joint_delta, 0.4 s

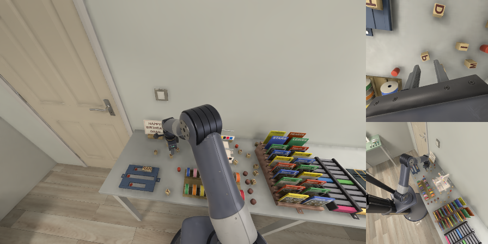R joints -33 50 73 0 57 -80, 502 283 72, 0 0 -100, 92 39 0, 35. Torso joints 495. Base. Camera 26 163 730, 76 7 -65, 10 -100 0

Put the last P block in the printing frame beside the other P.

R495513504498482506500 B500500500
